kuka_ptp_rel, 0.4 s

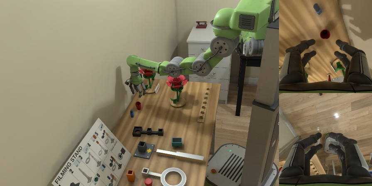R joints 56 -32 80 62 124 142 -121, 281 -496 168, 0 0 -100, -99 -17 0, 18, tips 18 -17 147, 18 17 147, -18 17 147, -18 -17 147. L joints 11 37 25 33 141 116 -55, 643 304 130, 0 0 -100, 99 -10 0, 54, tips 19 35 146, 18 -35 146, -18 -35 146, -18 35 146. Torso joints 752. Base. Camera -434 1219 1094, 63 -54 -56, -71 -69 -14

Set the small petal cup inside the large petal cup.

R: PTP_REL {A1 0.03, A2 -0.05, A3 0.04, A4 0.02, A5 0.01, A6 0.01, A7 -0.03}
R: GRIP(18.3)
L: PTP_REL {A1 0.27, A2 0.87, A3 -3.91, A4 -0.22, A5 2.63, A6 -4.95, A7 2.58}
L: GRIP(53.3)
